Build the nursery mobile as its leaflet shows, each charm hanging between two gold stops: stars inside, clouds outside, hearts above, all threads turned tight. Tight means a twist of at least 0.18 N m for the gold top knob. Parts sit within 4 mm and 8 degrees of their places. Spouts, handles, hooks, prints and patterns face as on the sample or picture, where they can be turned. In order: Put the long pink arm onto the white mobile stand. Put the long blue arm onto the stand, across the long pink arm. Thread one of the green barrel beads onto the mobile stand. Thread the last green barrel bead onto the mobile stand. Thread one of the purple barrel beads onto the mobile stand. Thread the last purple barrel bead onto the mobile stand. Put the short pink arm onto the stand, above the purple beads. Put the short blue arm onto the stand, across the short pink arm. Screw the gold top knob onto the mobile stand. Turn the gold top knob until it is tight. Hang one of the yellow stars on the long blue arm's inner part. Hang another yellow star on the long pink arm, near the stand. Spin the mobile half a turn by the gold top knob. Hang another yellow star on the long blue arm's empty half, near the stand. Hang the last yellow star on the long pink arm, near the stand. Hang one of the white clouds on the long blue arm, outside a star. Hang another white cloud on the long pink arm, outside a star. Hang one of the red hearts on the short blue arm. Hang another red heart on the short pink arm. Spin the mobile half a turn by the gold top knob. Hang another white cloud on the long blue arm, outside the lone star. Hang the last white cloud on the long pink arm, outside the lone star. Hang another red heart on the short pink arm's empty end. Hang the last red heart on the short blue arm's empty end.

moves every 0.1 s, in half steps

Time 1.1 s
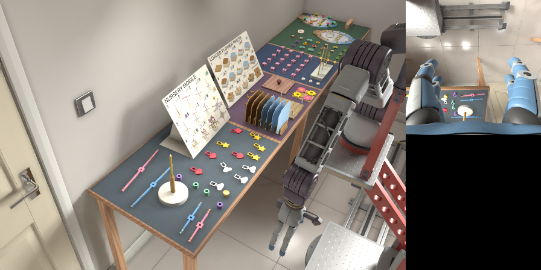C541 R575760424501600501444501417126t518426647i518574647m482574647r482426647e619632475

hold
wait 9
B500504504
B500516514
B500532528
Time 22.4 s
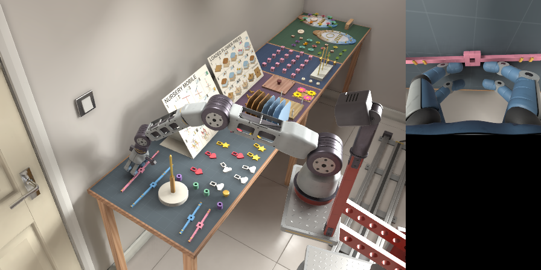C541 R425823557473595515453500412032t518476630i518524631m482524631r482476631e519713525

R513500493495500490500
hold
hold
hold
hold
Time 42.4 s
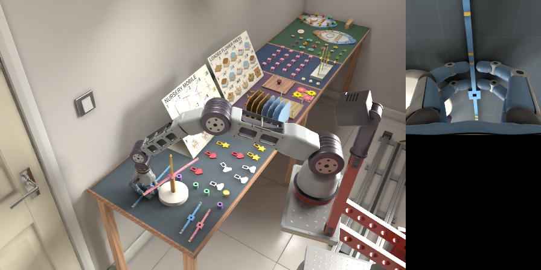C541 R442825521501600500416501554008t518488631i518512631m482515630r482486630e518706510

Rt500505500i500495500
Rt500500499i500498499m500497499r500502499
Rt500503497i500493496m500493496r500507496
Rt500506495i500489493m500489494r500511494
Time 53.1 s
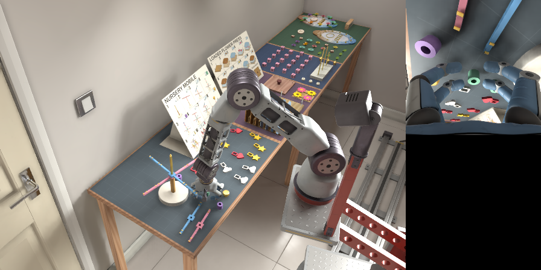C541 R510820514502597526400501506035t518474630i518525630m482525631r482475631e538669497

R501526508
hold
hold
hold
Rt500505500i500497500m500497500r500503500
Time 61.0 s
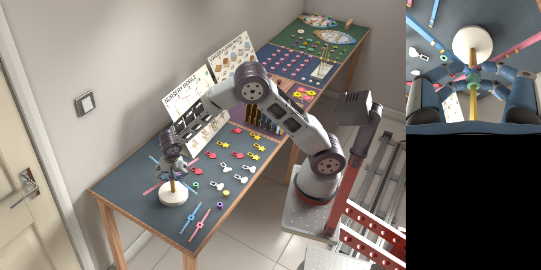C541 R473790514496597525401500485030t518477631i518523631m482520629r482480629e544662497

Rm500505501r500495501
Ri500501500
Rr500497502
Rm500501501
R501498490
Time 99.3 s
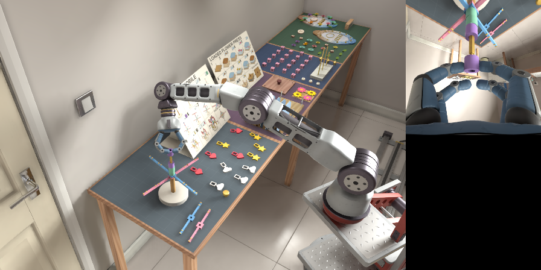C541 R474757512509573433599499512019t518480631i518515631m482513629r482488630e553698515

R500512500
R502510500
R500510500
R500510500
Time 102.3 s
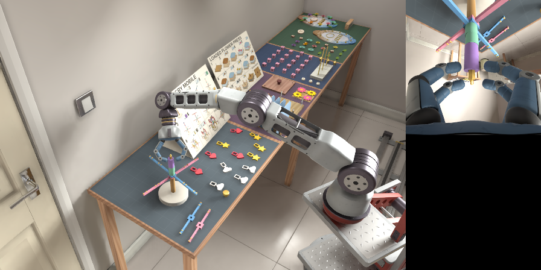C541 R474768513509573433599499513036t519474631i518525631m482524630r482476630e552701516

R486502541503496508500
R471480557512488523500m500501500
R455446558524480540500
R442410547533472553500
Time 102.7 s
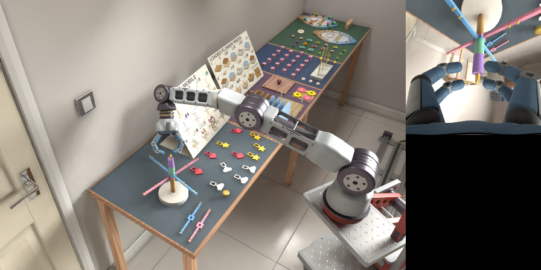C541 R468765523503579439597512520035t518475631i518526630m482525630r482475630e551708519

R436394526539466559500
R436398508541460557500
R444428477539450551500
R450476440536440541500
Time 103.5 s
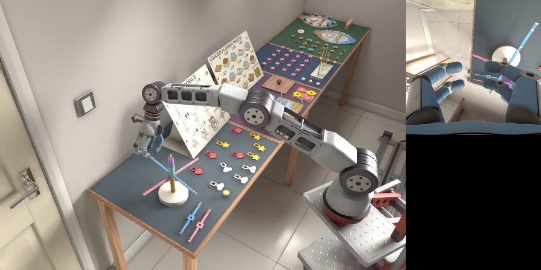C541 R451756506486594468540535585035t518475631i518526630m482525630r482475630e551690500

R529590397510450499500
R539592400508452497500
R550594405508454497500
R558592408508452497500
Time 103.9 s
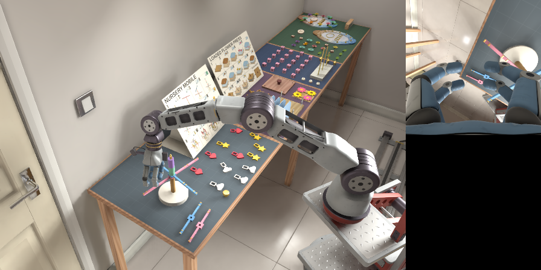C541 R459775485497596471509529595035t518475631i518526630m482525630r482475630e551686489

R565590414508450497500
R571590421508446497500
R582588430510442501500
R589588438512438503500
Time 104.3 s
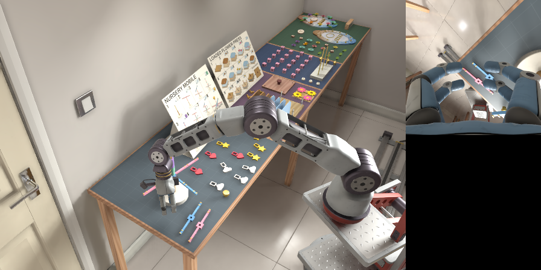C541 R474793470508597477473524593035t518475631i518526630m482525630r482475630e551684479

R592584454515434507500
R586582478517428511500
R574566497517428515500
R557552507515434515500
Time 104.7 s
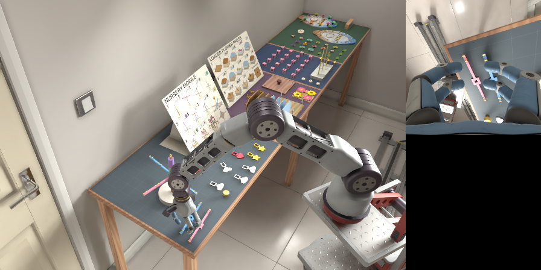C541 R492809465508599492430511571035t518475631i518526630m482525630r482475630e554679471

R541536508511448513500
R529522505509462509500
R516512505505476506500
R508506501
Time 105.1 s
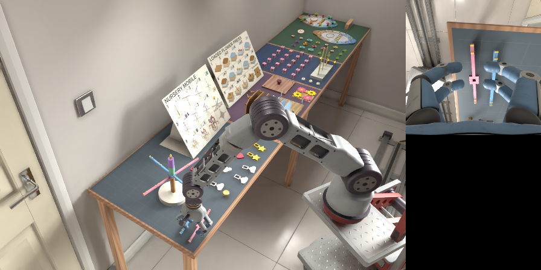C541 R498814466502600500413502549035t518475631i518526630m482525630r482475630e555677469

R500502502500498502500
hold
R500500500
hold
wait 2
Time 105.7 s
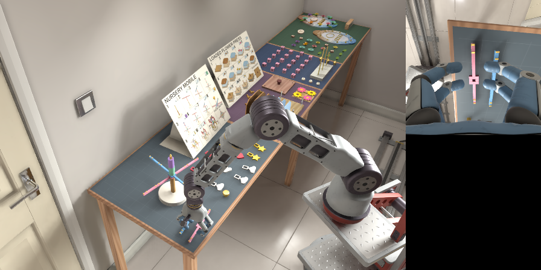C541 R498815466501600500412501547035t518475631i518526630m482525630r482475630e556677469

R500522500t500504500i500497500m500497500r500503500
R500544500t500505500i500493500m500493500r500505500
R500554498i500495500m500495500
R498544498t500503500i500495500m500495500r500505500
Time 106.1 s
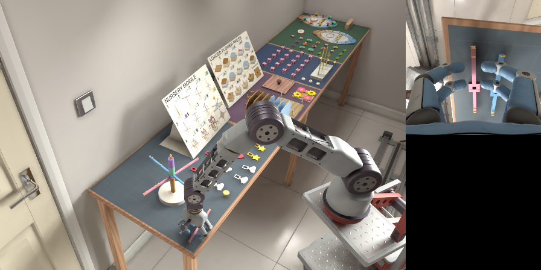C541 R498823466501600500412501547025t518479631i518520630m482520630r482479630e553681469

R498528500i500495500m500495500r500505500
R500512500t500502500
Rt500503500r500503500
Rt500504500
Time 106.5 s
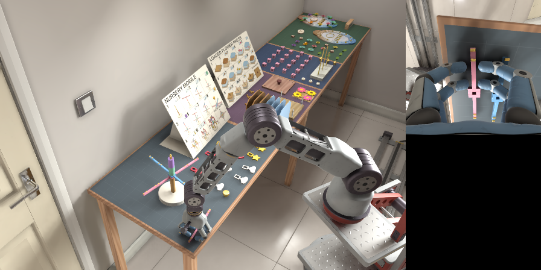C541 R498825466501600500412501547018t518482630i518516630m482516630r482484630e551684469

Rt500506496i500489494m500489494r500511494
Rt500512493i500479488m500479488r500520488
Rt500512493i500480488m500480488r500520488
Rt500507497i500488494m500486493r500515493
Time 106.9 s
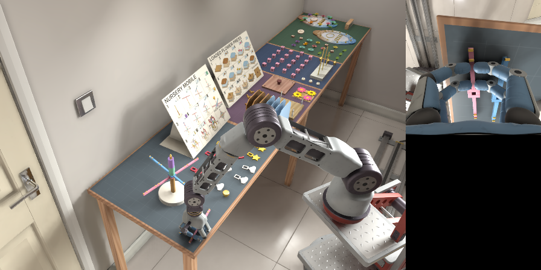C541 R498825466501600500412501547004t518489627i518508627m482509628r482489628e551684469

Rt500503499i500493497m500491496r500510496
R498490500t500502499m500492496r500509496
R496470500
R478446500502494502500
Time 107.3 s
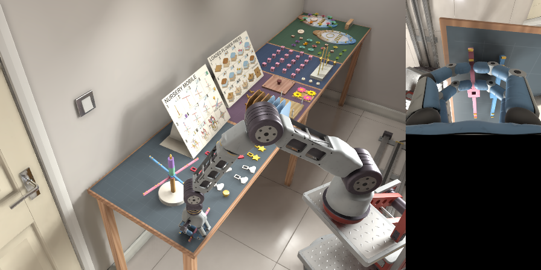C541 R498823466501600500412501547003t518489628i518508628m482509628r482489628e552682469

R446432497505486508500
R415424496509480511500
R399420497511478513500
R400410503511484509500
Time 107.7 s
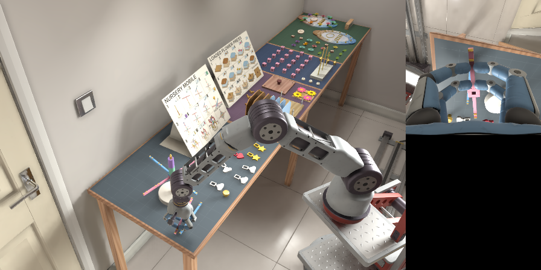C541 R483808465494600505407493536003t518489628i518508628m482509628r482489628e554679467

R411400514506498503500
R432390530497518494500
R458382544488538483500r500510495
R475382560484544479500
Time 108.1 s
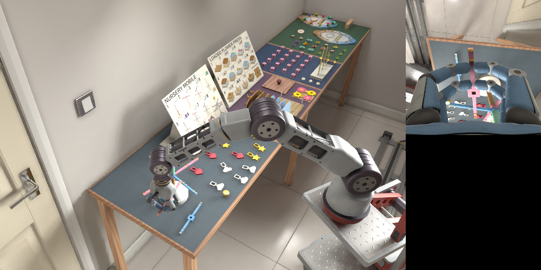C541 R468783472501600503413499549003t518489628i518508628m482509628r482489629e554679470

R485392578485540485500
R488408595489532493500
R488422608498524498500
R490436609502518502500
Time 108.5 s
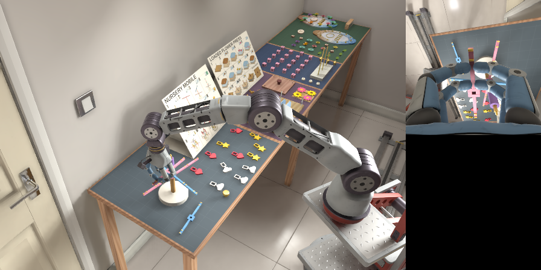C541 R466767488505600497424506564003t518489628i518508628m482509628r482490629e554679482

R493446603504516504500t500502499m500492495
R498462591505512506500
R499482574504510504500r500510494
R500504550504506502500
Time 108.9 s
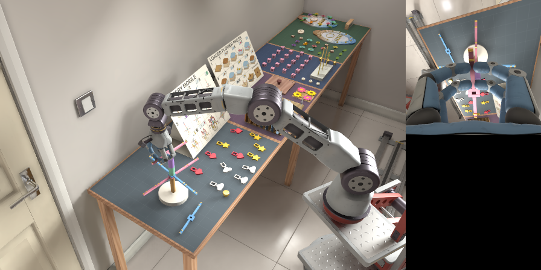C541 R465758508502600499430502572003t518489628i518508628m482509628r482490629e555679490

R500522524502504502500
R500524504t500501500
R500514500
hold
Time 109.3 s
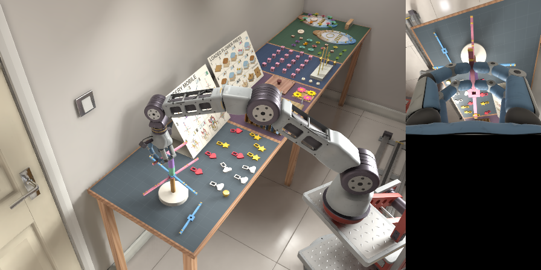C541 R465762510501600500431501573003t518488628i518508628m482509628r482490629e555680491

hold
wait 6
R500500500500502500500
R500502502500504500500
R500506502500506500500
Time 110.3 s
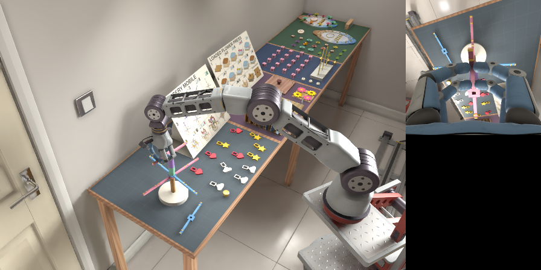C541 R465762510501600500432501574003t518488628i518508628m482509628r482490629e555680491

R500508502
R500510500
R500510500
R500512500
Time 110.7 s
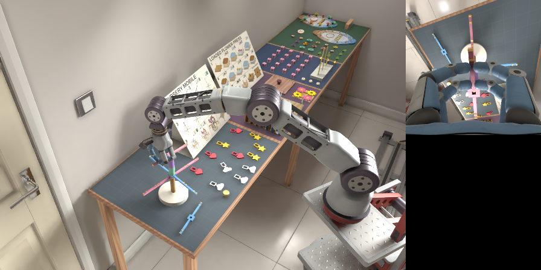C541 R465764510501600500433501575003t518488628i518508628m482509628r482490629e555680491

R500510500
R500510500
R500510500
R500510500
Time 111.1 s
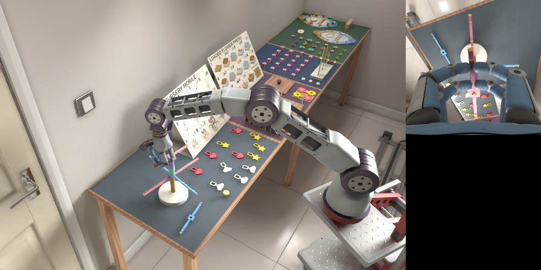C541 R465766510501600500433501575003t518488628i518508628m482509628r482490629e555681491

R500510500500498500500
R502510500500496500500
R502510500500494500500
R502508500
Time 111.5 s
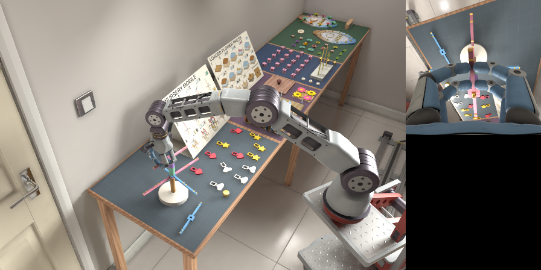C541 R465768510501600500431501573003t518488628i518508628m482509628r482489629e554681491

hold
R502502500500498500500
hold
hold
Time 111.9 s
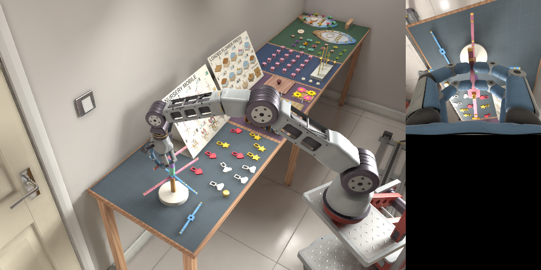C541 R465769510501600500430501572003t518488628i518508628m482509628r482490629e554681491

Ri500495497m500493496r500508495
Rt500501500i500498499m500498499r500503499
Rt500499500i500501500m500501500r500500501
Rr500499500
Rt500498500i500501500m500501500
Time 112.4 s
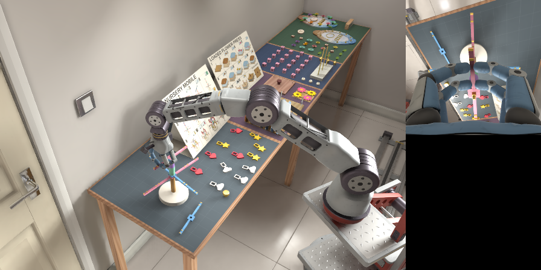C541 R465769510501600500430501572005t518488628i518509628m482510628r482489629e554681491

Ri500502500m500501500r500498500
Rt500497500i500503500m500503500r500496500
Rt500493501i500509501m500509501r500492501
Ri500509502
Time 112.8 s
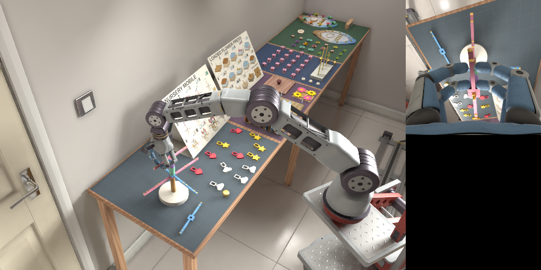C541 R465769510501600500430501572012t518484629i518512628m482513629r482485629e554681491

Rt500496501i500508502m500507501r500495501
Rt500498501m500504501r500497501
Ri500503501m500502501
R498496498
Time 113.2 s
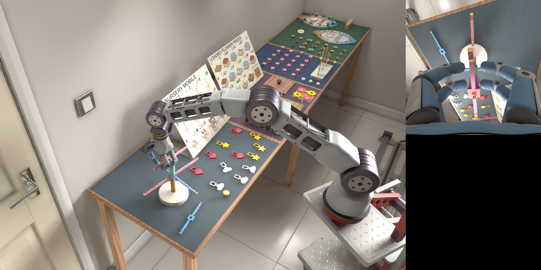C541 R465769510501600500430501572025t518479630i518520630m482520630r482480630e554681491

R493480491
R486464477500498500500
R477462442498488504500
R472476406497480508500
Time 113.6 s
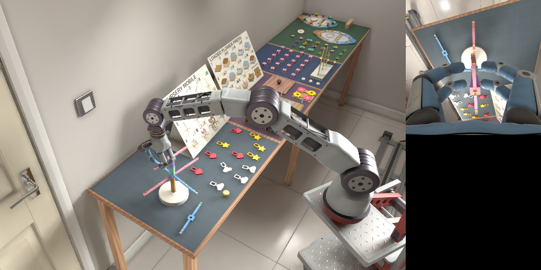C541 R463764507501600500430501571026t518479630i518521630m482521630r482480630e554681489

R480508383497474508500
R494546386501472506500
R516586412504476504500
R539608440506482501500
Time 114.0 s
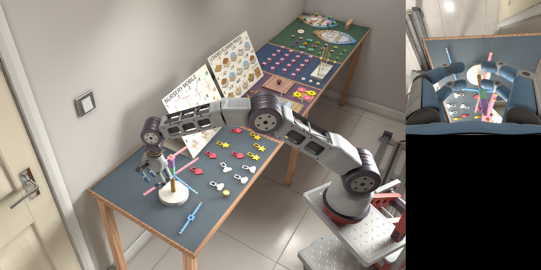C541 R461771483496600499417497556026t518479630i518521630m482521630r482480630e554679478

R557620465508486497500
R566620474506488495500
R573616481504488496500
R575610485500492496500
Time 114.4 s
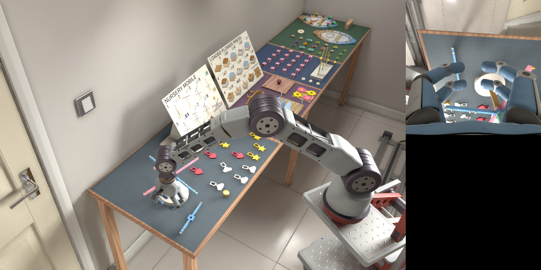C541 R474795478498600503412497548026t518479630i518521630m482521630r482479630e554679474

R571598488498496496500
R562584492496498496500
R548562494496500496500
R534544497
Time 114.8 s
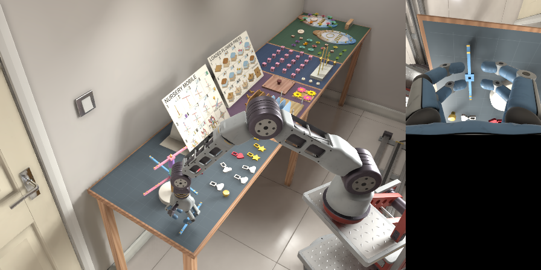C541 R487812476500600501411500546026t518479630i518521630m482521630r482479630e553681474

R518522498498500498500
hold
hold
hold
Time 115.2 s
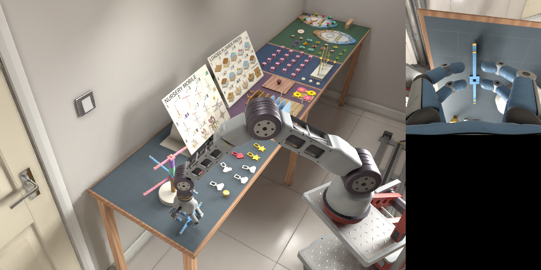C541 R489815475501600500411501546026t518479630i518521630m482521630r482479630e552681474

hold
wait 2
R498522500500502500500t500501500
R494542501500504500500t500505499i500495498m500495498r500505498
R496554500t500502500i500499500m500499500r500501500
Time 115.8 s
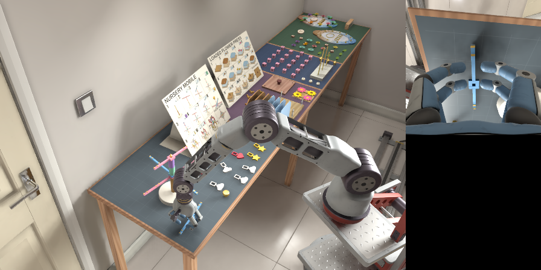C541 R488820475501600500412501548021t518482630i518519630m482519630r482481630e550684475

R498546502t500502499i500497499m500497499r500503499
R500530502t500506497i500490496m500490496r500510496
Rt501500500i500499500m500499500r500501500
Rt500503499i500494498m500494498r500506498
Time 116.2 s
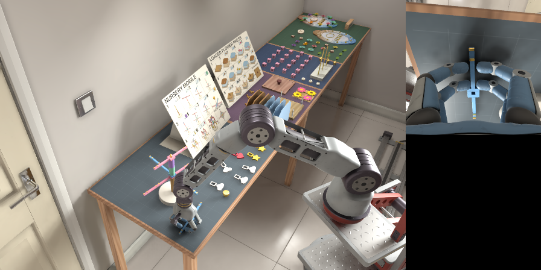C541 R489825476501600500412501548013t518484629i518514628m482514628r482486628e548689475

Rt500497502i500505503m500505503r500495503
hold
Rt500501502i500500502m500500502r500500502
Rt500505501i500496501m500496501r500504501
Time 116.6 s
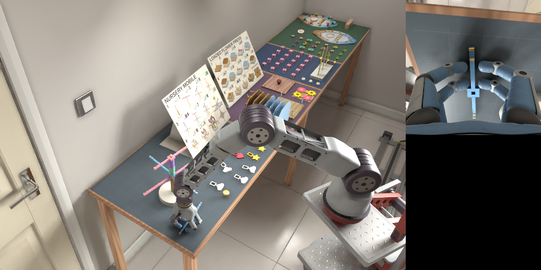C541 R489825476501600500412501548015t518484630i518516630m482516630r482485630e548689475

Rt500506500
Rt500505500i500495500m500495500r500505500
Rt500504500i500495500m500495500r500505500
Ri500495500m500495500r500505500
Rt500499499i500498499m500498499r500502499
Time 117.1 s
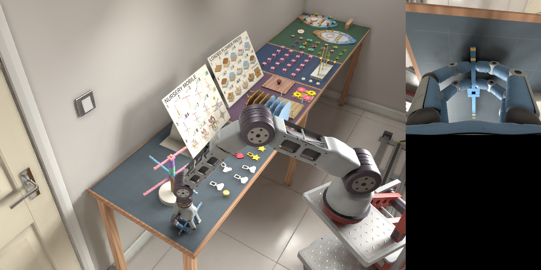C541 R488825476501600500412501548005t518490631i518511631m482510631r482490631e548689475

Rt500502497i500494496m500494496r500506496
Rt500506495i500489492m500490492r500511492
Ri500489493m500489493r500512493
R500488498
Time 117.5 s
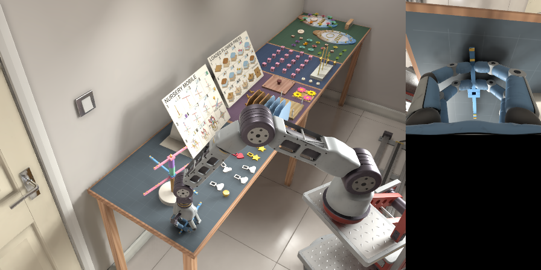C541 R489825476501600500412501548003t518490629i518509629m482509630r482490630e548689475

R498466498500498502500r500511494
R480440496502486504500
R453418492505464510500
R432404484509446513500
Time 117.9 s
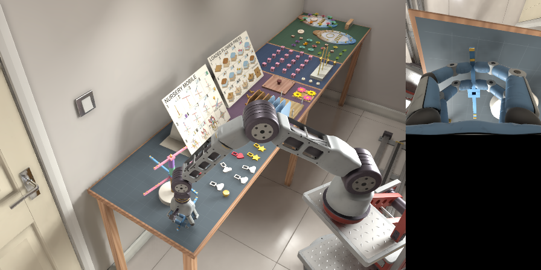C541 R484815475498600501407498538003t518490629i518509629m482509630r482490630e551683474

R424392481511432515500
R430386478513426511500
R442378479512422505500
R460372483512420499500
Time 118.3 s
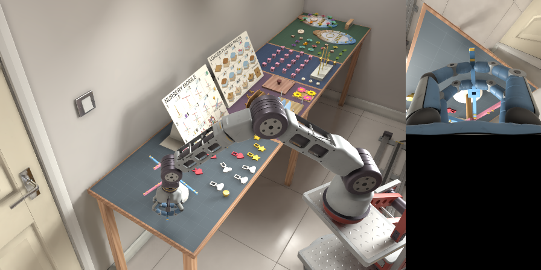C541 R470792471489599505401489488003t518490629i518509629m482509630r482490630e556676470

R480372496507418493500
R498378526505428490500
R514396567503442488500
R525420600499460488500
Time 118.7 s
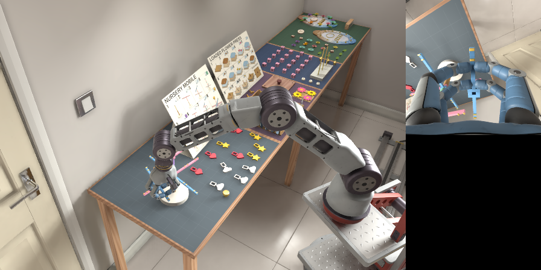C541 R469768475492600504419496442003t518490629i518509629m482509630r482490630e562669473

R533442620497476488500
R535460619497488490500
R538470611497494492500
R535482595497496494500
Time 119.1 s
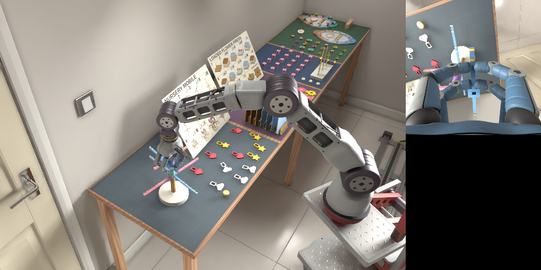C541 R475758499498600501426499432003t518490629i518509629m482509630r482490630e566665485

R531498576497496494500
R520516548
R510528523
R503526506
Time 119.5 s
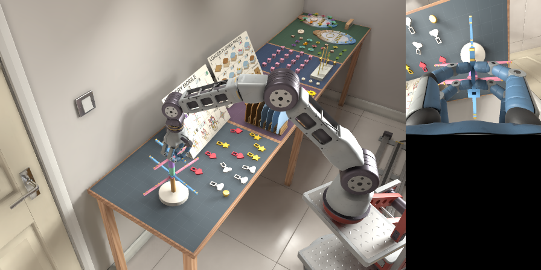C541 R480760510500600499428500431003t518490629i518509629m482509630r482490630e567665490

hold
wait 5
Ri500491495r500511493
hold
hold
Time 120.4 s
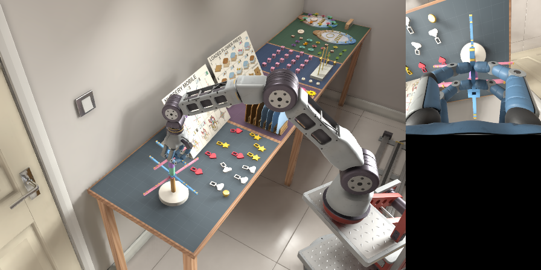C541 R480762510501600500428500431003t518490629i518509629m482509630r482490630e567666490

R500502500
R500506500500500498500
R502508502
R502510502
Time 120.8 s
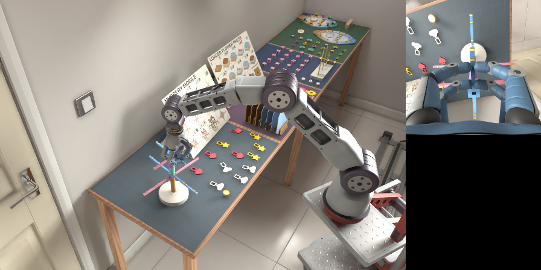C541 R480763510502600500428501431003t518490629i518509629m482509630r482490630e566666490

R502510500
R500512500
R500512500
R500512500500498500500
